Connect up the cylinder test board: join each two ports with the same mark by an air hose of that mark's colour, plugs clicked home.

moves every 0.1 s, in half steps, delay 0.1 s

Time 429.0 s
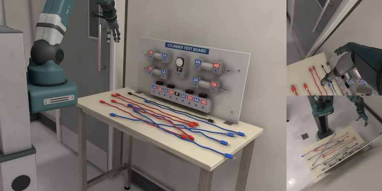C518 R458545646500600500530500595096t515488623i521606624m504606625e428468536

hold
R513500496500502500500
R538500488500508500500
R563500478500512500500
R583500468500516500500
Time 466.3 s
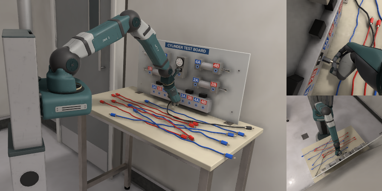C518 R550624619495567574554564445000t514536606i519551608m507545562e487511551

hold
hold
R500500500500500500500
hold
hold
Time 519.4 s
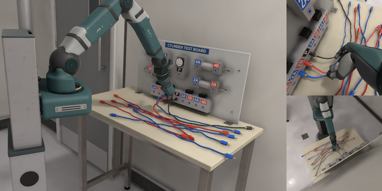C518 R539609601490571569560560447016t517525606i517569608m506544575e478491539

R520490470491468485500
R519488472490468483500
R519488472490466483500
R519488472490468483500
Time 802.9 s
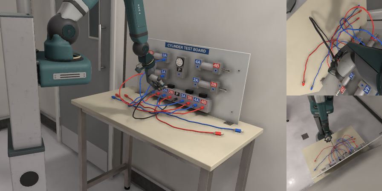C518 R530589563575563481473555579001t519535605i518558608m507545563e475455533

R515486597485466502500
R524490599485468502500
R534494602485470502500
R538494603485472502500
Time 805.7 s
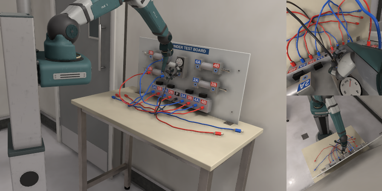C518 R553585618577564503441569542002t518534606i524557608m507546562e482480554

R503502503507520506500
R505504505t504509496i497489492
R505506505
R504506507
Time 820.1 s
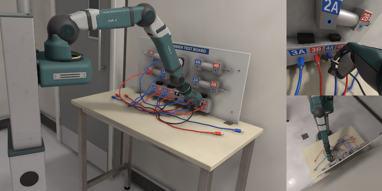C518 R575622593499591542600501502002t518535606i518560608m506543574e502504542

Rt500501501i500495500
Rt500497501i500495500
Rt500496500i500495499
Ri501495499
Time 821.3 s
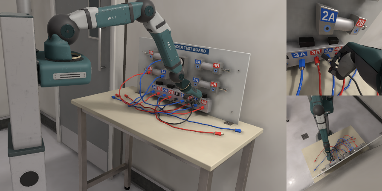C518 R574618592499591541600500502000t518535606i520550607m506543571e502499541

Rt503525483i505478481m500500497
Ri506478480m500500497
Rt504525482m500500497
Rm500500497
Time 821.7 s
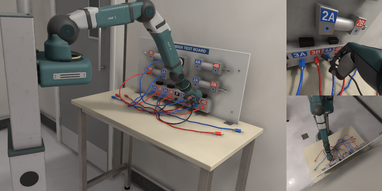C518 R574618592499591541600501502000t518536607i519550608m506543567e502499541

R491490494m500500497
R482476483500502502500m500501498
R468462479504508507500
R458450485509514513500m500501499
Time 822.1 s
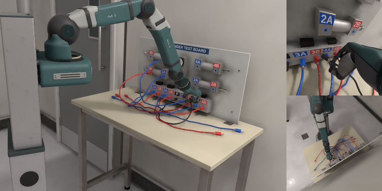C518 R571614590498591542600501501000t518536607i519550608m507544564e501496540

R455448499512518519500m500501499
R456452510513522524500
R461456517514524526500
R462458521513524524500
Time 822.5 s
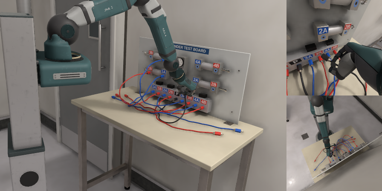C518 R563605590493587549598514489000t518536607i519550608m507545563e496484539

R462458521513526524500
R461460523512526526500
R458462526510526525500
R457464530508526525500
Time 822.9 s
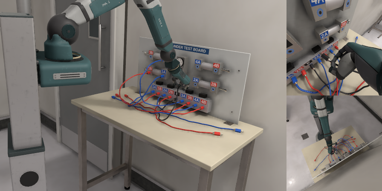C518 R554595595488579560589535471000t518536607i519550608m507545563e490475540

R454468534508526525500
R453470538506528524500
R461474546506526524500
R474476553503524521500
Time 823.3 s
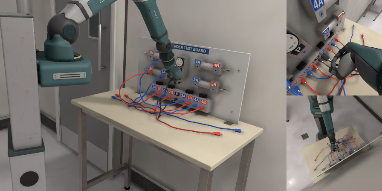C518 R545588602487573567575552458000t518536607i519550608m507545563e484469542

R492484549502516515500
R511492540
R514498524
hold
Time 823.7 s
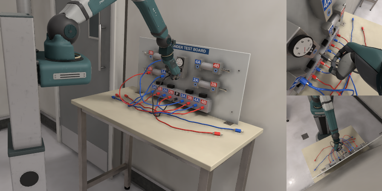C518 R544585612487571569565558452000t518536607i519550608m507545563e482470545

R500498502500500500500
hold
R500500500
hold
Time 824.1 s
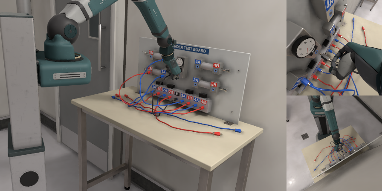C518 R544585612487571569565558452000t518536607i519550608m507545563e482471546

hold
hold
hold
hold
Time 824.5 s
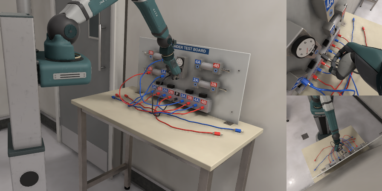C518 R544585612487571569565558452000t518536607i519550608m507545563e482471546

hold
R503498503503498497500
R507496506504498493500
R507500506
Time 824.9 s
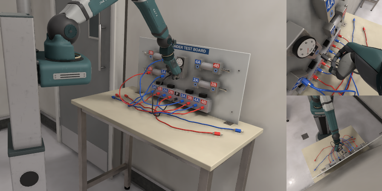C518 R545585613488571569567558453000t518536607i519550608m507545563e482471546

R507506506
R504510507500500500500
R504510507
R505510505
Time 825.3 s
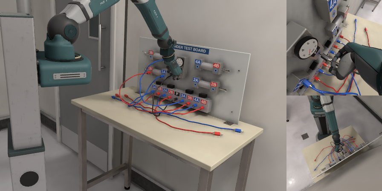C518 R546586614488570570568557454000t518536607i519550608m507545563e483472547

R507508506
R507498504
R510490502
hold
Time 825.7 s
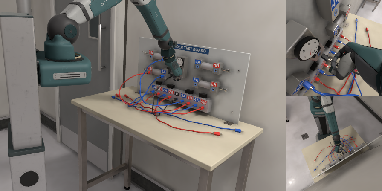C518 R547587615488570570568557454000t518536607i519550608m507545563e484474547

hold
hold
R506500508
R510498511
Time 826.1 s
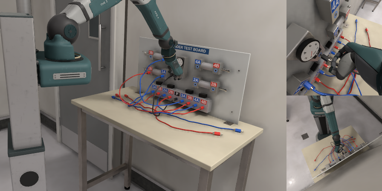C518 R548586615488570570568557454000t518536607i519550608m507545563e484474547

R513498514
R514498516
R514500516
R516498517
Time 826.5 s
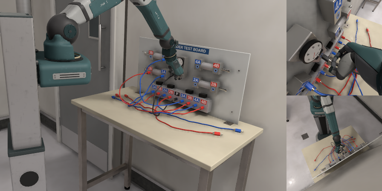C518 R549586617488571570567557454000t518536607i519550608m507545563e484475548

R520498519
R523498522
R525498525
R521498524
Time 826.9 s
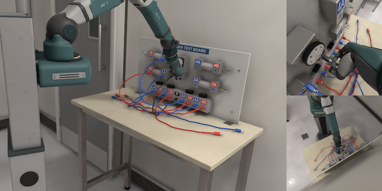C518 R550587618488571570567557454000t518536606i519550608m507545563e485477548

R520496526
R519496523
R510496511
R498496500
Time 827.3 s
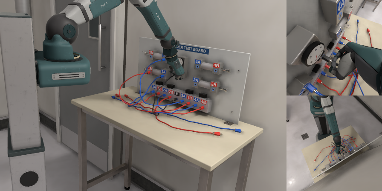C518 R550587618488570570567558454000t518536606i519550607m507545563e485477549

R493498496
R495498497
hold
R498498500t504525482
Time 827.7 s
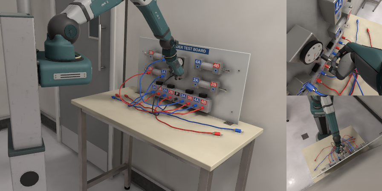C518 R549586617488570570568557454000t518536607i519550608m507545563e484475548

hold
hold
Rt503523485i505481483m500500501
Rt502511493i502494492m500500502
Rt500495499i499512499m500500506
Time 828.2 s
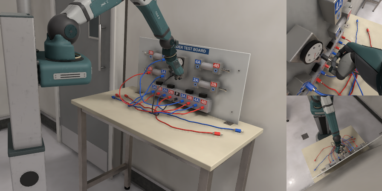C518 R549586617488570570568557454000t518536607i519550608m507545563e484475548

Rt500489501i498518500m500499506
Rt499487502i497519500m500499505
Ri498511501m500500503
Rt500497499i500503500m500500505
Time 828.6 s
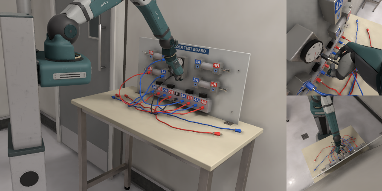C518 R549586617488570570568557454009t518530606i518563607m507544568e484475548

Rt500500499
R498492491
R498476475500502500500t500501500i500499500
R490462458500504500500
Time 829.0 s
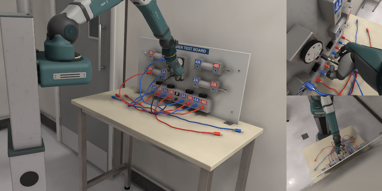C518 R549586616488570570568557454017t517525606i517569607m507544574e484474547

R476456448500504500500
R469460451500504500500
R471470462
R477482476
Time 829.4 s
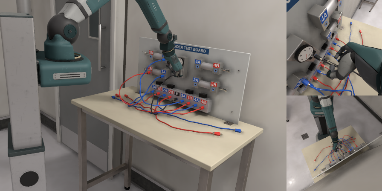C518 R545577607491570571566557452016t517525606i517569607m507544574e479464541

R488492491
hold
hold
hold
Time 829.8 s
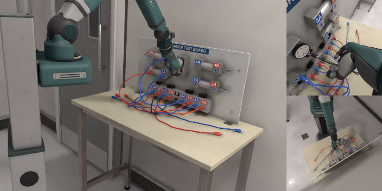C518 R542575603491570571566557452016t517525606i517569607m507544574e477461539

R500504500
R500518500e500518500
R500532500e500534500
R500538500e499540498
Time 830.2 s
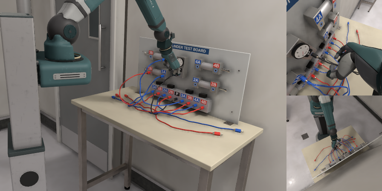C518 R542577604491570571566557452016t517525606i517569607m507544574e477462539

R500528500e498530500
hold
hold
hold
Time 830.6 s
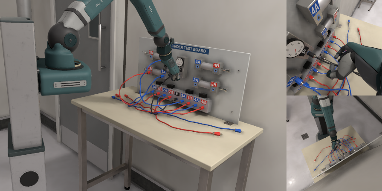C518 R542583604491570570566557452016t517525606i517569607m507544574e477468539

hold
hold
R494504482497494495500
R487508462496486491500
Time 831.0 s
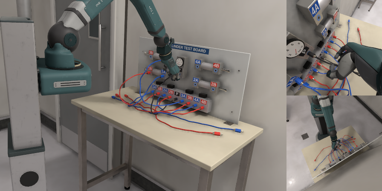C518 R542583603491570570567557452016t517525606i517569607m507544574e477468539

R478510441493478488500
R473512429489474485500
R471512420488472482500
R469514418487470480500
